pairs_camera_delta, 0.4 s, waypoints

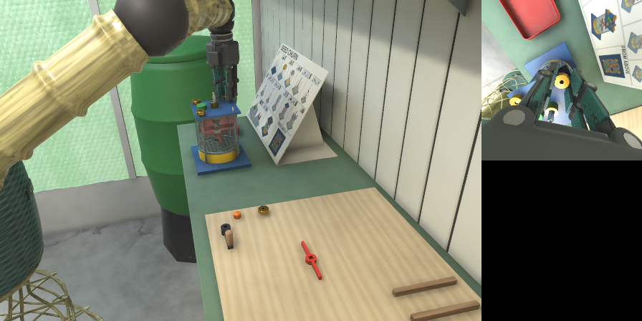R -43 -206 1154, 7 88 48, 85 20 -49, 22. Base. Camera 555, -6 -88 -47

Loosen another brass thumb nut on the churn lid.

position x=+0 y=+1 z=-1 rotation rx=-3.0 ry=-43.6 rz=-23.4 grip=-9 | base forward=+0 left=+0 turn_left=+0.0
